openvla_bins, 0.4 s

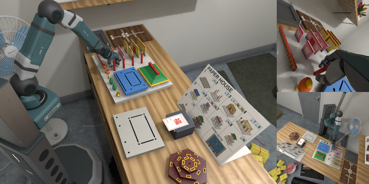R -167 -179 1379, -1 70 71, 66 -53 53, 22, tips 15 29 124, 24 65 125, 6 65 125. Base. Camera 928, 1 -70 -72

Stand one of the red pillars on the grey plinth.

128 132 132 128 128 128 53 128 130 128 128 126 128 128 126 128 128 128 128
